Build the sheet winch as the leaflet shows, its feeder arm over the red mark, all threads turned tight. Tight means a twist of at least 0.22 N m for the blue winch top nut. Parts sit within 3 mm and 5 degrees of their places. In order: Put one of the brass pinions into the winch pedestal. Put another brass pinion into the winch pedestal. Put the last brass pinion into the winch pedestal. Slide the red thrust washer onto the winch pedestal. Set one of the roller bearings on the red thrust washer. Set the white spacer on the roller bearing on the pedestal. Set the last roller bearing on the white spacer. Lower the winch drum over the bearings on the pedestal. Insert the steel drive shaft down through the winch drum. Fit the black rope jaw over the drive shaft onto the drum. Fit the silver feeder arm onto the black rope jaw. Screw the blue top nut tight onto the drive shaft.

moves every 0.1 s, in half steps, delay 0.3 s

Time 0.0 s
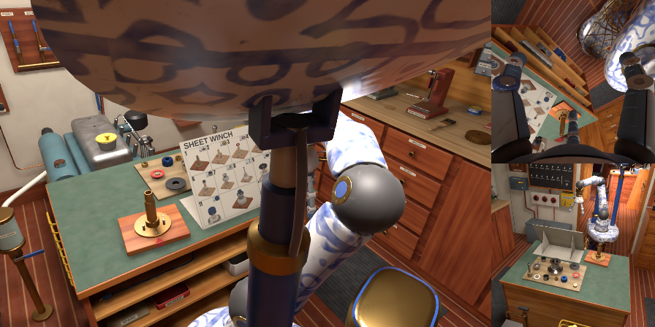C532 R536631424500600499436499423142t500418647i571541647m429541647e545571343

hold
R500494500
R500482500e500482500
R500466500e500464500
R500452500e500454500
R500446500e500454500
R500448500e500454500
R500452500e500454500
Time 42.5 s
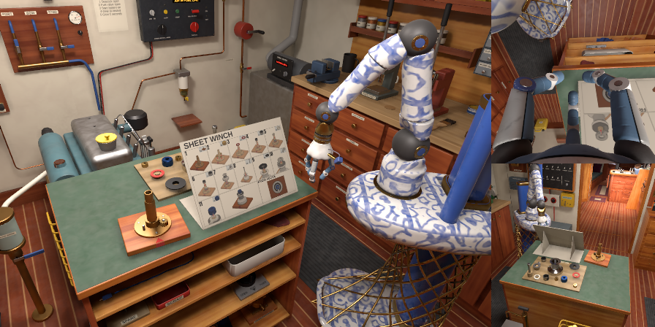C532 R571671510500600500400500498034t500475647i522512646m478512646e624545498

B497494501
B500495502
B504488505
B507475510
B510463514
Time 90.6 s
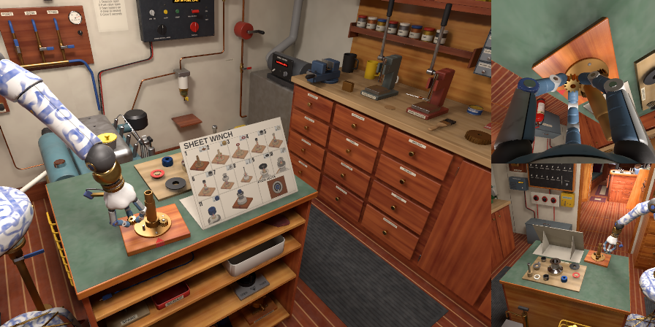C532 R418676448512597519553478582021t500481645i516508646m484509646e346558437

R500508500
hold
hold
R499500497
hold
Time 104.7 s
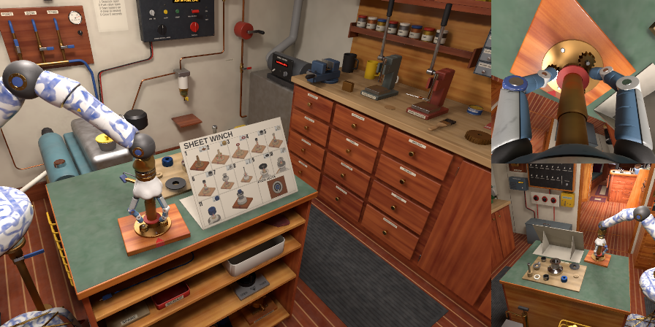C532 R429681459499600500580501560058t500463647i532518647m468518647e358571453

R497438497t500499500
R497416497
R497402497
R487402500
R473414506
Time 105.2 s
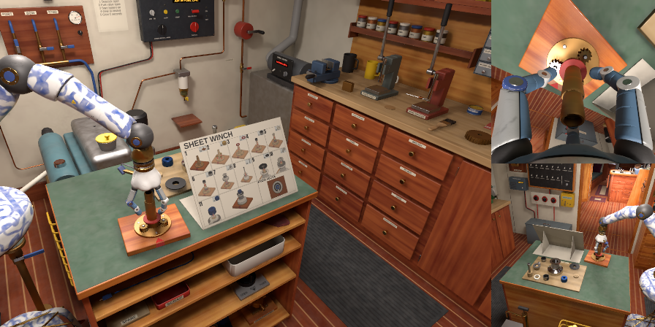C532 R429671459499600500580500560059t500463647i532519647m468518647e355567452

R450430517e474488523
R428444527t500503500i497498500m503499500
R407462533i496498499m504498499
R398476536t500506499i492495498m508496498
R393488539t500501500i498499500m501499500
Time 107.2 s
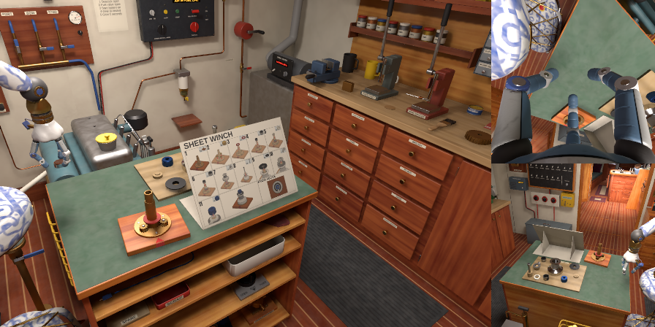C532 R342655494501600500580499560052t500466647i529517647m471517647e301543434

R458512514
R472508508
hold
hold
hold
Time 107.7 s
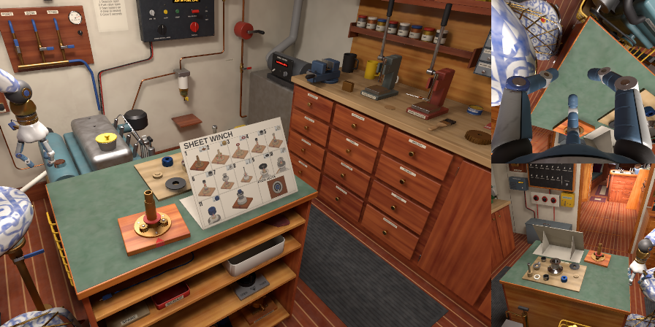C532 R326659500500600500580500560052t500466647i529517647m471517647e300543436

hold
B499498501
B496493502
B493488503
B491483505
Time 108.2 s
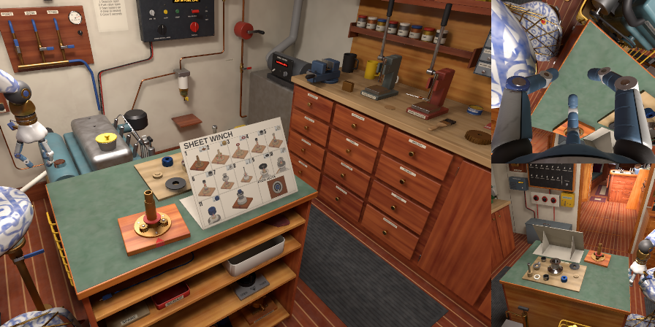C532 R326659500500600500580500560052t500466647i529517647m471517647e300543437

B488479506
B486474507
B484470508
B482466510
B479463511
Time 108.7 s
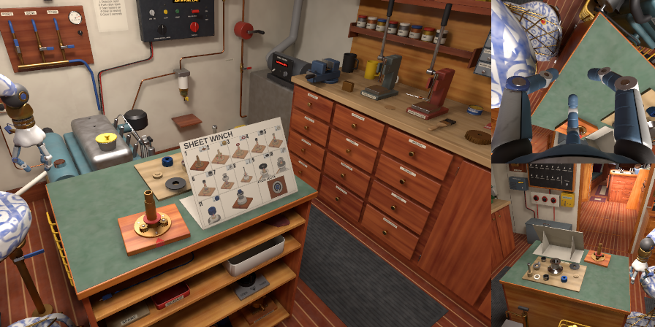C532 R328659492500600500579500561052t500466647i529517647m471517647e303543429

B478460512
B476457513
B475454513
B475453513
B474452514
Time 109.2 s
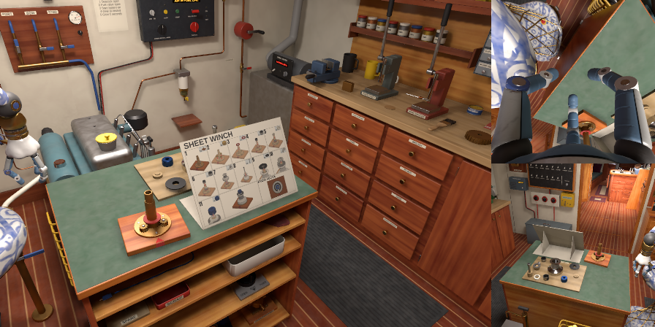C532 R332659474500600500577500564052t500466647i529517647m471517647e310543411

B474452514
B474452514
B474452513
B474453513
B475454513
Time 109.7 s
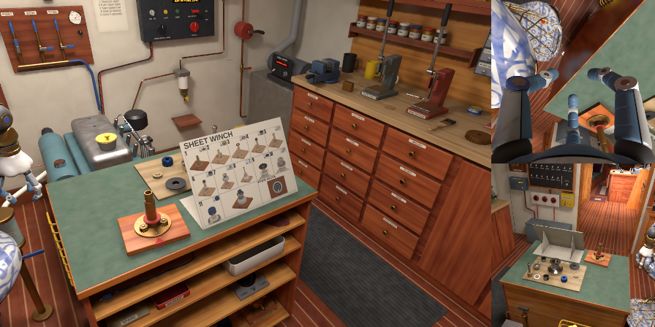C532 R340659449500600500573500568052t500466647i529517647m471517647e320543386

B477457513
B478459512
B479462511
B481465510
B483470509
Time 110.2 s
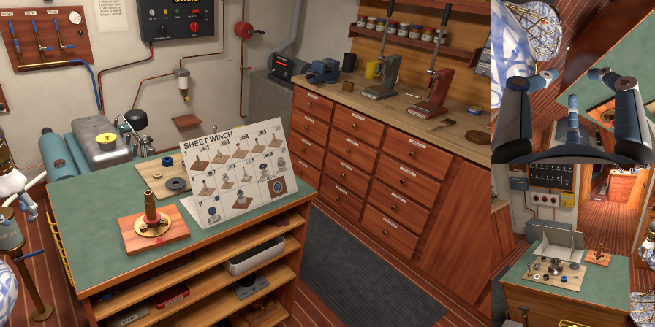C532 R348659429500600500570500571052t500466647i529517647m471517647e332543362

B486474507
B488478506
B491483505
B493488504
B496493502
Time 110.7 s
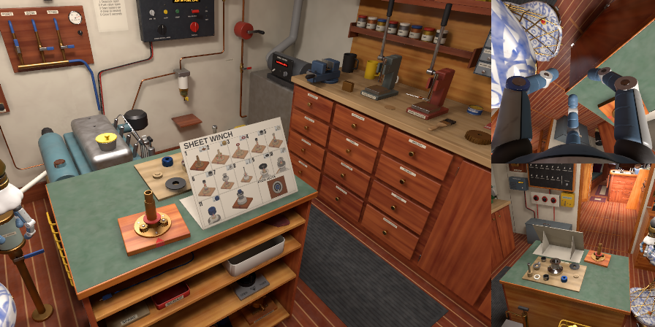C532 R355659411500600500568500574052t500466647i529517647m471517647e341543345

B498496502
R497500498 B500494506
B502487514
B503478524
B504470534
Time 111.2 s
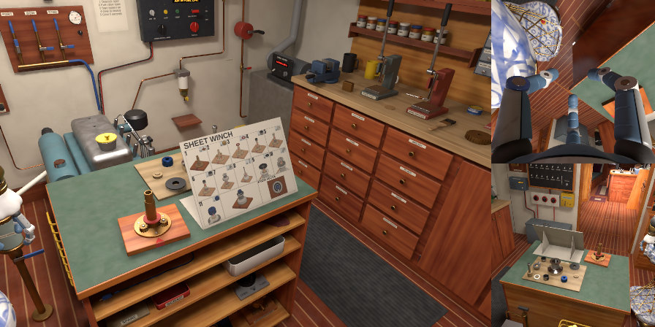C532 R357659407500600500567500574052t500466647i529517647m471517647e344543339

B505462542
B507455550
B508449556
B509445561
B510441566
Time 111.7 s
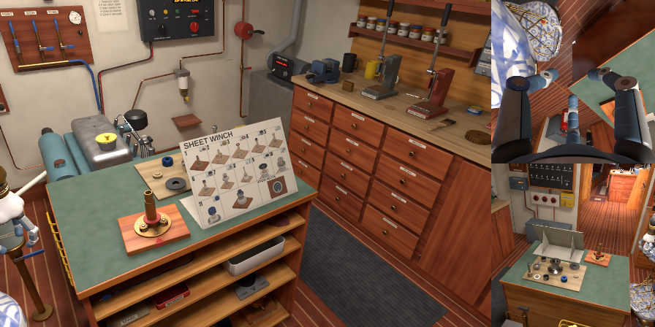C532 R360659404500600500560500580052t500466647i529517647m471517647e354543336

B511437570
B512435572
B511435572
B510437571
B512437570
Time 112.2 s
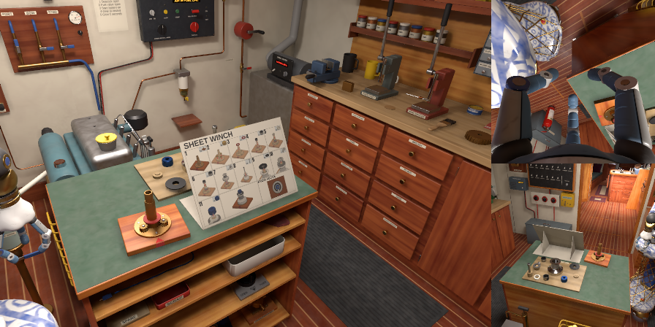C532 R370659397500600500538500593052t500466647i529517647m471517647e379543331

B512439568
B509443564
B508448558
B507454550
B506461543
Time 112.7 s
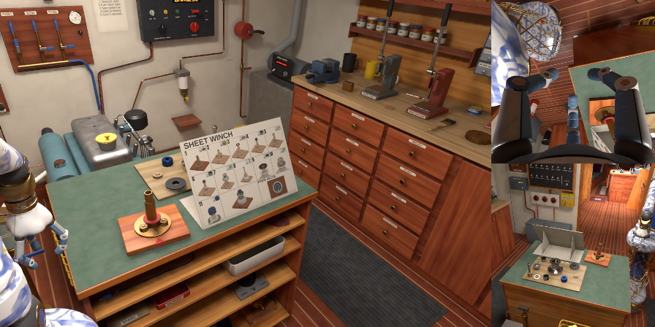C532 R382659394500600500513500599052t500466647i529517647m471516647e405544338

B504469535
B503476527
B502485517
B501493507
B501494503
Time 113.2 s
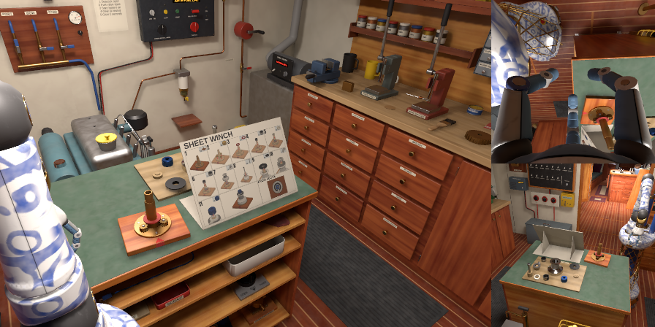C532 R390659394500600500497500600052t500466647i529517647m471516647e423544342

B503488503
B506478506
B508469509
B510460511
B512452514
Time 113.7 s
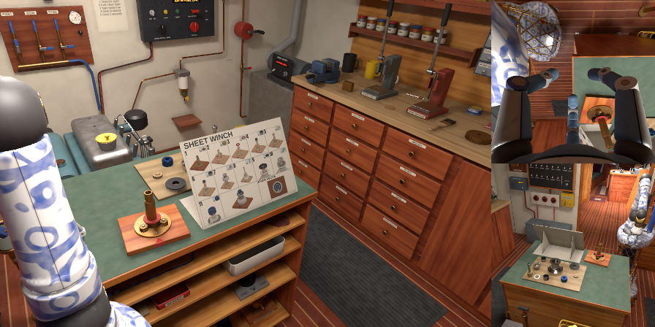C532 R393659395500600500494500600052t500466647i529517647m471516647e428544344

B515446516
B516440517
B517436518
B518433519
B519430520
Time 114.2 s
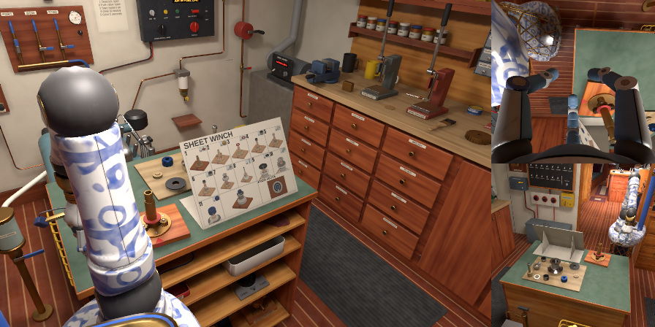C532 R411659406500600500489500599052t500466647i529517647m471516647e446544355

B519430520
B519432519
B518434519
B517439518
B515443517
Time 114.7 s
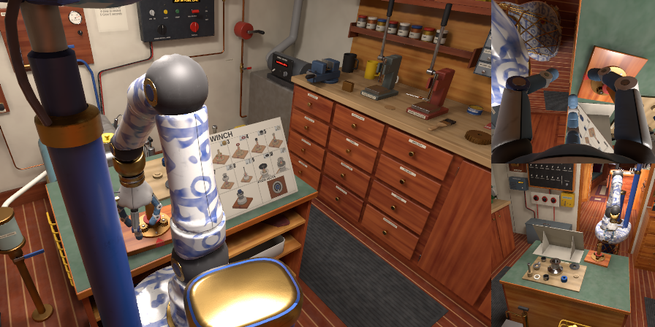C532 R436659423500600500483500598052t500466647i529517647m471516647e475544375

B513449514
B511456512
B510465510
B507475508
B504484505
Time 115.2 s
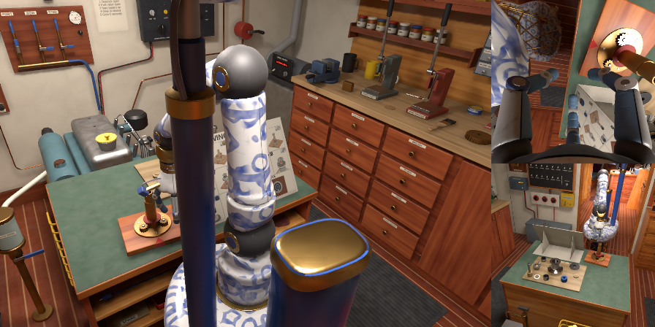C532 R457659439500600500477500597052t500466647i529517647m471516647e499544394

B502492502
B500495501
B499492502
B499485503
B498477505
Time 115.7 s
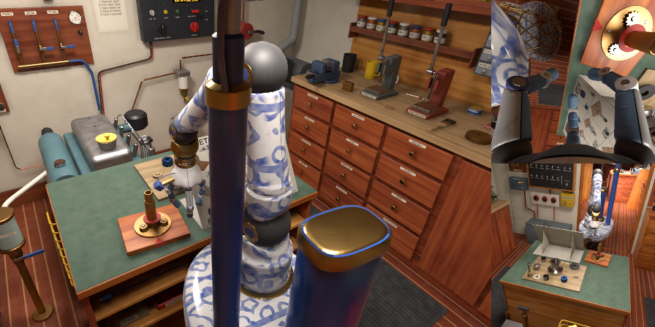C532 R463659444500600500475500597052t500466647i529517647m471516647e508544402

B498471507
B497465508
B497460509
B497455510
B497451512
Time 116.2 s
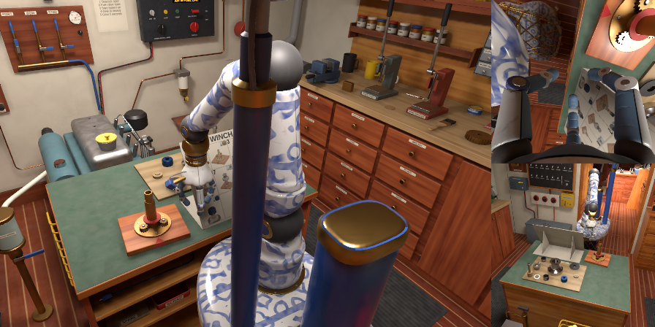C532 R472659447500600500473500596052t500466647i529517647m471516647e516544405

B497448513
B496445513
B496442513
B496441513
B497441514
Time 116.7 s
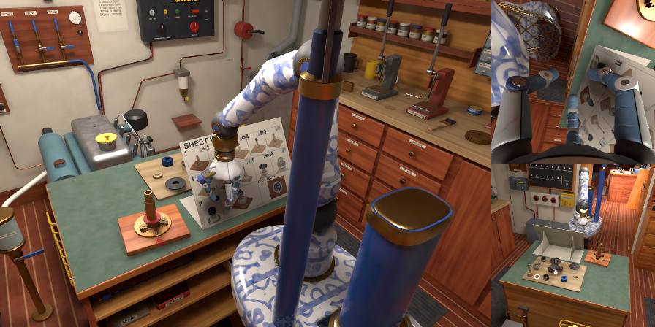C532 R492659455500600500469500595052t500466647i529517647m471516647e537544414

B497441514
B496442514
B496444513
B496447513
B497450512
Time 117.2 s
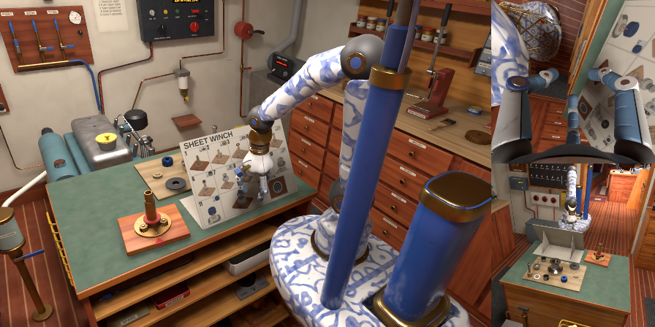C532 R516659466500600500465500594052t500466647i529517647m471516647e563544427

B497455510
B497459509
B497464508
B498470507
B499476506
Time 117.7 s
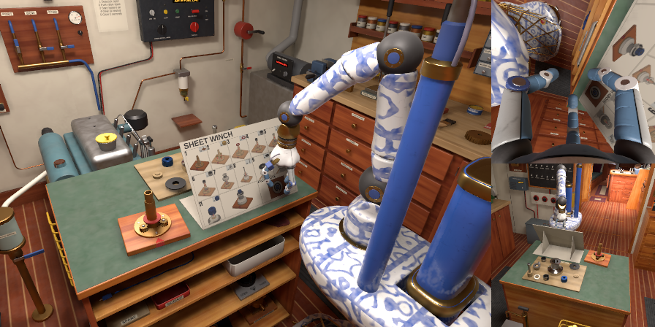C532 R537659476500600500461500592052t500466647i529517647m471516647e586544440

B499482504
B499490503
B499496501
B500495503
B501490507
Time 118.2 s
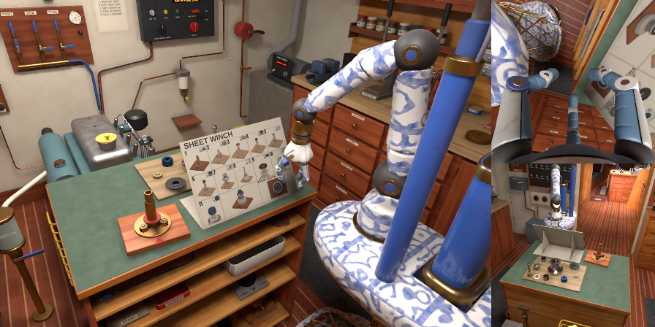C532 R547659482500600500459500591052t500466647i529517647m471516647e598544447

B502482513
B502475518
B503468523
B503462528
B504455532
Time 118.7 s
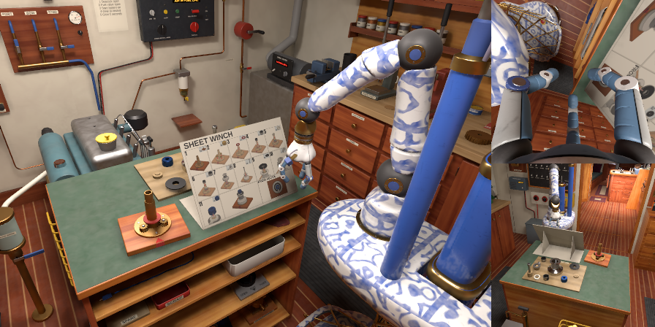C532 R549659483500600500456500590052t500466647i529517647m471516647e601544450

B505450536
B506446539
B506443541
B505439542
B505437543
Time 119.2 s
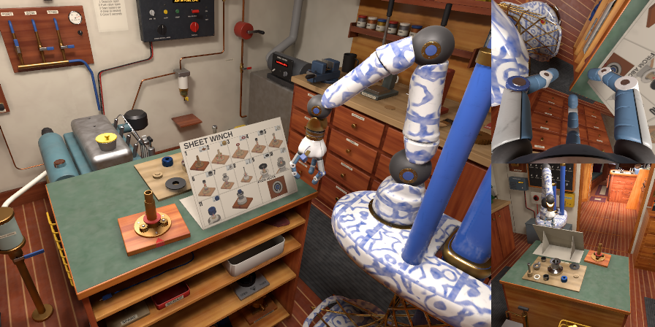C532 R560659491500600500446500584052t500466647i529517647m471516647e614544462

B507435545
B508434547
B507437548
B507440546
B507441544
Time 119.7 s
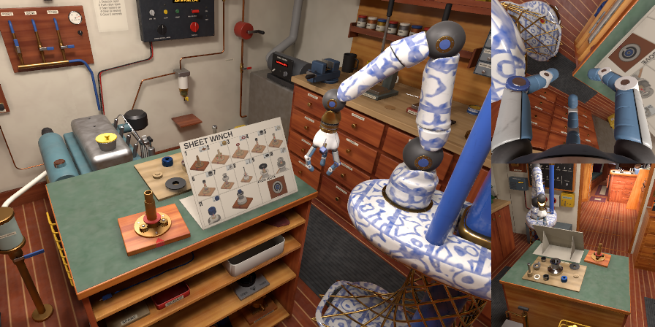C532 R573659503499600500435500576052t500466647i529517647m471517647e631544485

B507444541
B506448538
B508451537
B506456532
B503462528
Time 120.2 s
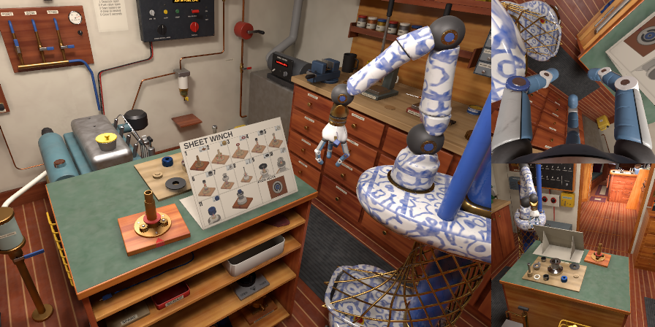C532 R583660519500600500423501564052t500466647i529517647m471517647e645544509

B502468523
B501476517
B500483512
B500490507
hold
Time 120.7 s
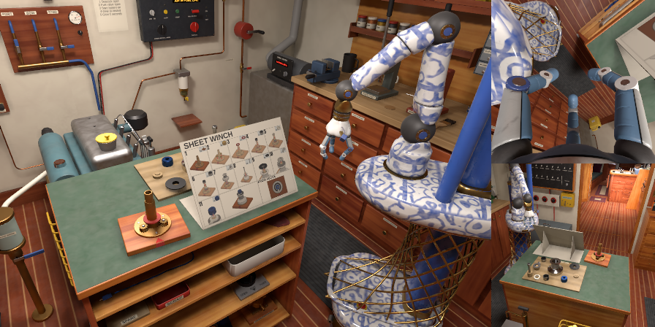C532 R589659529500600500417500555052t500466647i529517647m471517647e656543526

B504497501
B509493502
B515487505
B520482506
B526477508
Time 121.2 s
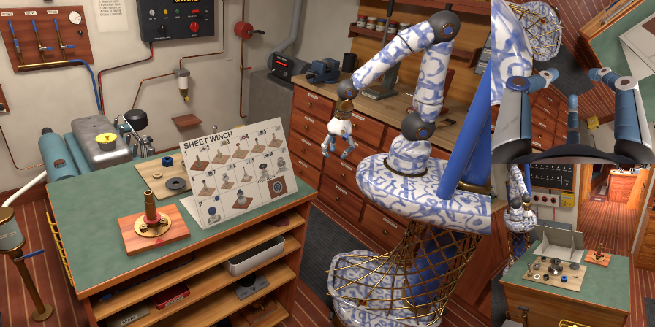C532 R591659531500600500415500553052t500466647i529517647m471517647e658543531

B530473509
B535470510
B538467511
B542465512
B544462513
